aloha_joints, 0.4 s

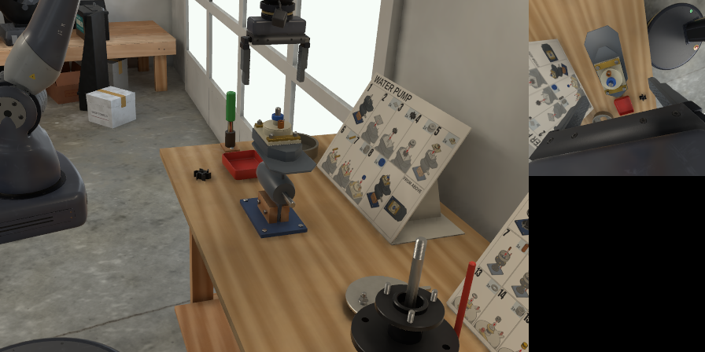R joints 20 35 58 0 88 82, 546 -177 343, -1 0 -100, -98 21 1, 110. Torso joints 501. Base. Camera -101 -1210 700, 47 77 -43, 86 -51 4
[0.349, 0.609, 1.007, 0.001, 1.532, 1.429, 1.00, 0.501, 0.000, 0.000, 0.000]

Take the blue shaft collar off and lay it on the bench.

[0.332, 0.658, 1.002, -0.003, 1.490, 1.456, 0.64, 0.501, 0.000, 0.000, 0.000]
